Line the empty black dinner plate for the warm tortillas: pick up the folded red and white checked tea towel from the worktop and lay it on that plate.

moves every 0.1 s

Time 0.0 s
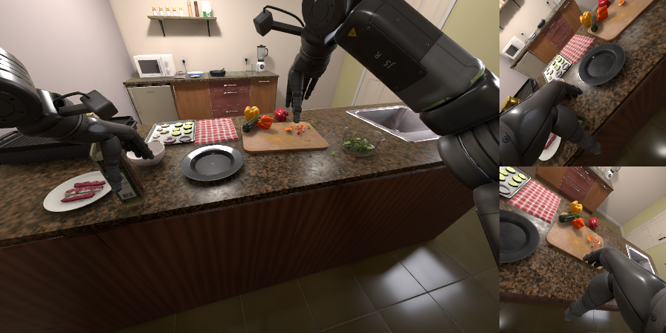C537 R530537359500600499506501600096t515488623i521606624m504606625r487607622l472604602e583528295 L435558325500600500494500400096t515512623i521394624m504394625r487393622l472396602e373549267 E503531

R501499499 L501499499
hold
Li501500500r500511501l500502501
Li502500500m501500500r500542494l502524507
Li502500500m502500500r502563467l506554496
Lr503550448l507561468
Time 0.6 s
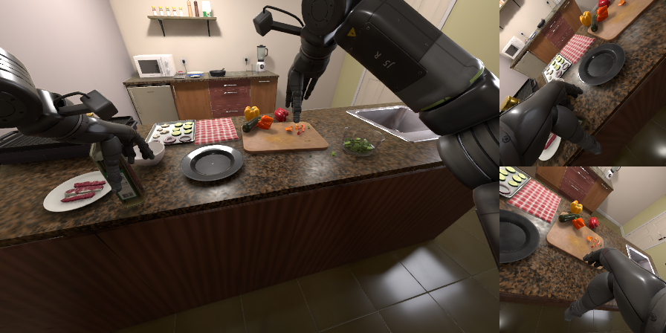C537 R530537359500600499506501600096t515488623i521606624m504606625r487607622l472604602e583528295 L435559325500600500494500400096t515512623i523395624m505394625r488438613l474424609e373549267 E503531

Lr502523457l505538455
Ll501511465
Ll500500486
Li501502501r500499495l500499494
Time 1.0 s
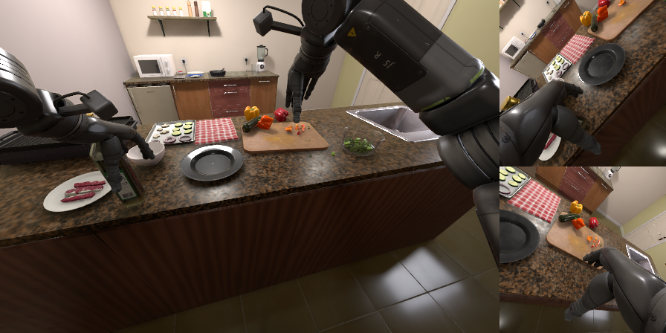C537 R530537359500600499506501600096t515488623i521606624m504606625r487607622l472604602e583528295 L435559325500600500494500400096t515512623i523394624m506394625r490461570l478462563e373549267 E503531

L503497501t500494501i501508501m500506500
L506494506501499499500t500489501i500507501m500511500
L511488515502497498500t500492501i500505500m500505500
L516482525502495497500t500495500i500504500m500505500
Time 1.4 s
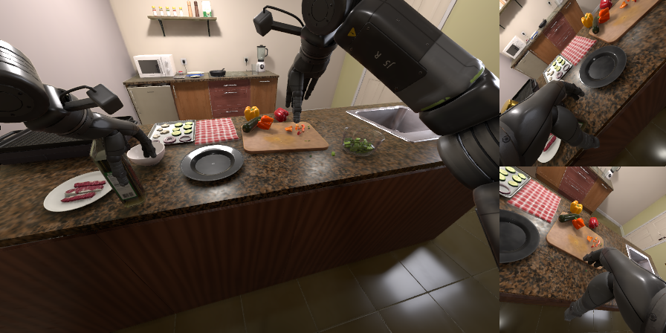C537 R530537359500600499506501600096t515488623i521606624m504606625r487607622l472604602e584528295 L437557328502600501496501400086t515503624i524402625m506402625r490460566l478461560e375548270 E503531

L522477533503494496500t500496501i500503500l501500499
L525475537504493495500t500488501i500506501m500507500r500500497l501499498
L526473540504492494500t500497500i500501500m500501500r501500500l501500500
L525473540504492494500t500503499i500499500r500500501
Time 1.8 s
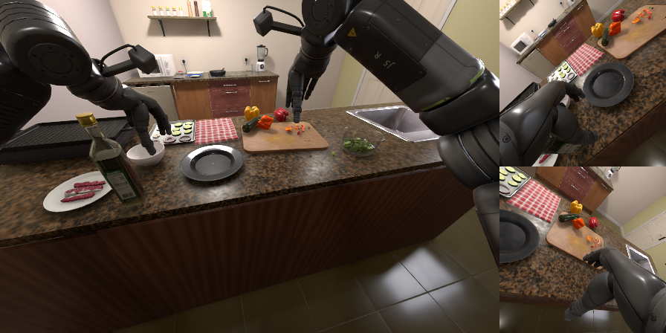C537 R530537359500600499506501600096t515488623i521606624m504606625r487607622l472604602e583528294 L446547343509599505506505400073t515495625i524408626m506407625r490460565l479461559e386543284 E503531

L525473539504492494500l500500501e531483526
L526473539505492495500e534481523
L526472540505492495500e536481522
L526474541504492495500e539483521
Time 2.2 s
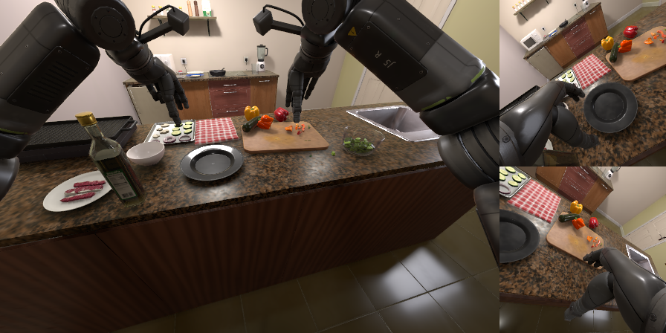C537 R530537359500600499506501600096t515488623i521606624m504606625r487607622l472604602e583528294 L458535363516598512519509402081t515501624i524405626m506405625r490460566l479461560e404534296 E503531

L526471540505492494500
L527473540505492494500
L526472540505493494500
L526473540505493494500
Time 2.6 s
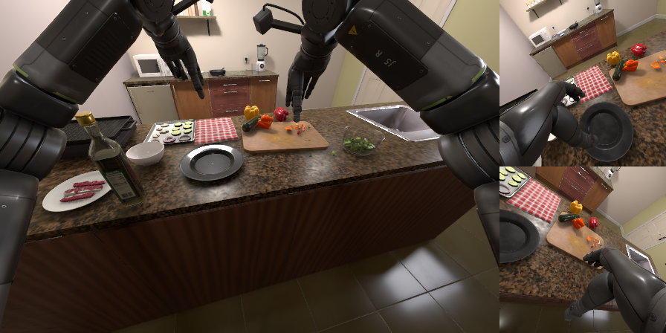C537 R530536359500600499506501600096t515488623i521606624m504606625r487607622l472604602e583528294 L467525378522596518529511405081t515501624i524405626m506405625r490460566l479461560e418528300 E503531

L525473538505493494500
L523475536504493495500
L517480527504494497500
L512487518503496498500
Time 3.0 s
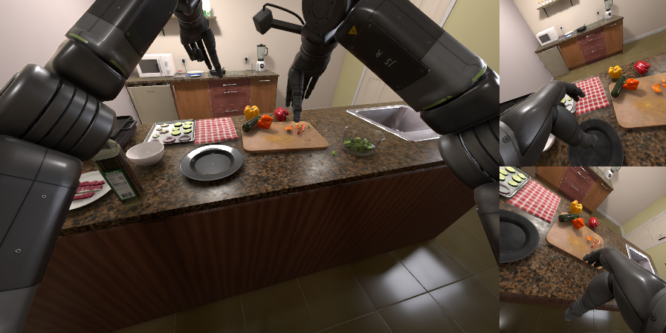C537 R530536359500600499506501600096t515488623i521606624m504606625r487607622l472604602e583528294 L477516392526593524538513408081t515501624i524405626m506405625r490460566l479461560e440519301 E503531

L505493509
L501496503501499499500
hold
hold
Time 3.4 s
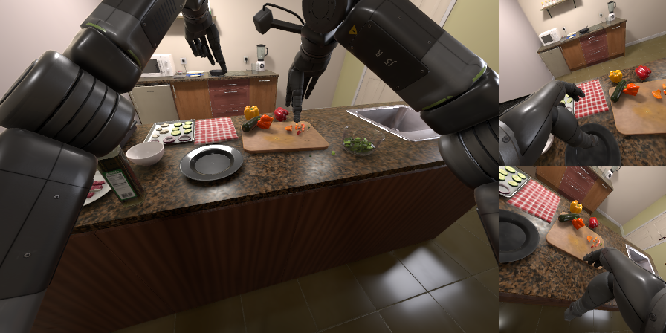C537 R530536359500600499506501600096t515488623i521606624m504606625r487607622l472604602e583528294 L478514395527593526540514409081t515501624i524405626m506405625r490460566l479461560e447517301 E503531

hold
hold
hold
L500499497
L499498496
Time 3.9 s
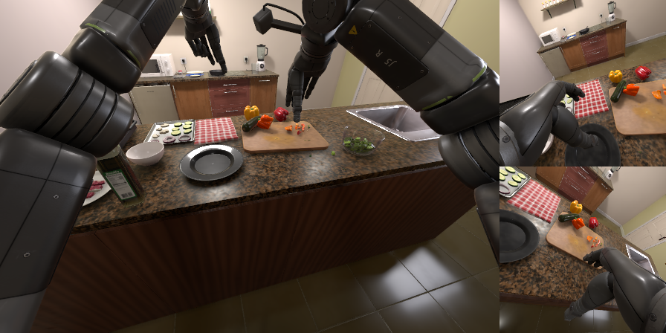C537 R530536359500600499506501600096t515488623i521606624m504606625r487607622l472604602e583528294 L478514395527593526540514409081t515501624i524405626m506405625r490460566l479461560e446517301 E503531

hold
hold
hold
E502497
E514479
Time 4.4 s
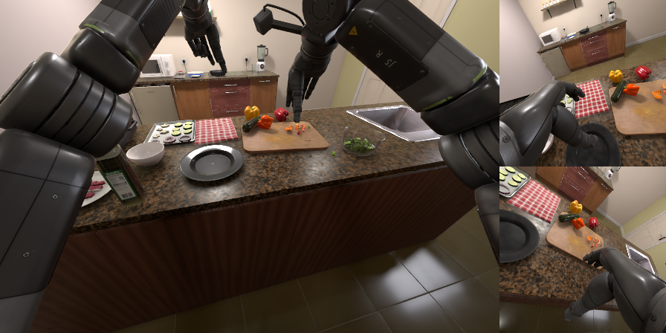C536 R530537358500600499507501600096t515488623i521606624m504606625r487607622l472604602e583528294 L479514395527593526540514409081t515501624i524405626m506405625r490460566l479461560e446518301 E504531

E534448
E555416
E568396
E567397
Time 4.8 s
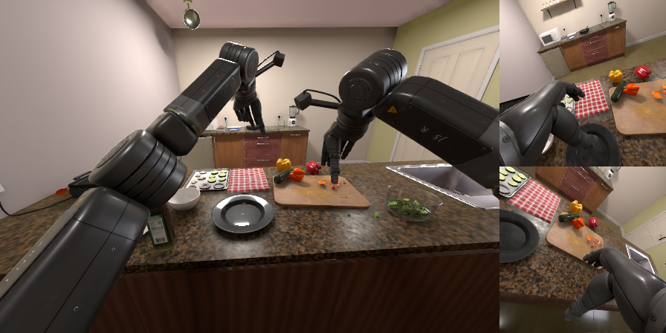C517 R557544348500600499527501596096t515488623i521606624m504606625r487607622l472604602e595536274 L514521395532593520520514403081t515501624i524405626m506405625r490460566l479461560e463525309 E516512

E552420
hold
hold
hold
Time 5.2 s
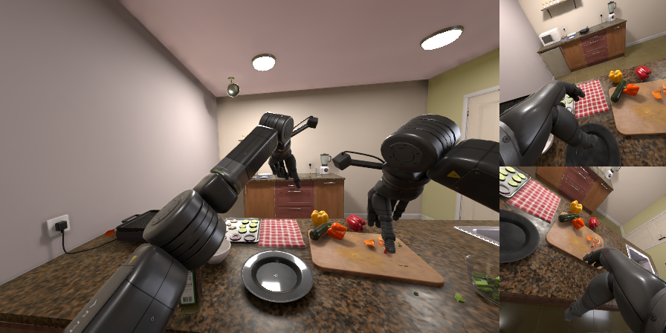C505 R573549340500600499540501592096t515488623i521606624m504606625r487607622l472604602e601541261 L537527392534593516507514401081t515501624i524405626m506405625r490460566l479461560e474530314 E524500

hold
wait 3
R499500499 L500501499
R500505499e502503500 L500506500e501509504
R500512500e503509500 L500513500e501519507
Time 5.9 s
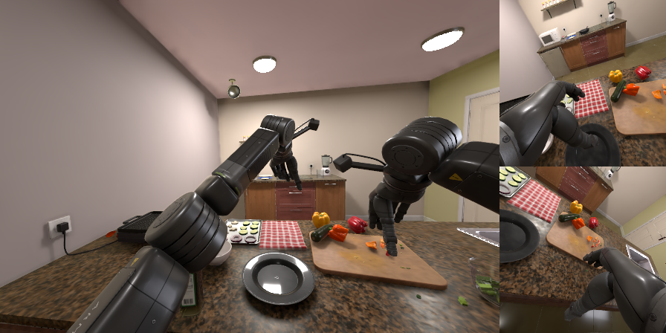C504 R573550340500600499540500591096t515488623i521606624m504606625r487607622l472604602e601541261 L537527392534593516506514401081t515501624i524405626m506405625r490460566l479461560e474532315 E524499

R501520501e505516502 L500521501e502528511
R500525501499500500500e505523505 L500526501e502535513
R500527501e506525504 L500527501499500500500e501537515
R499529500e508526504 L499530499e499540517
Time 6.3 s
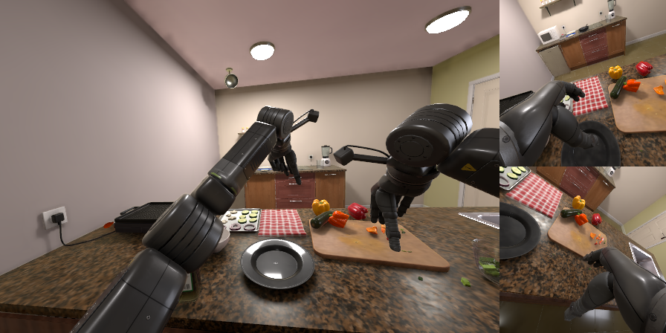C507 R570551334500600498540502591096t515488623i521606624m504606625r487607622l472604602e601540256 L534528386534593514507513401081t515501624i524405626m506405625r490460566l479461560e471537316 E524499

R499526499e508525504 L499526499e501536515
R500523498500500501500e507525506 L499524499e502534513
R500523499e506526507 L500523499e503533513
R500523499e506526508 L500524499e504534513
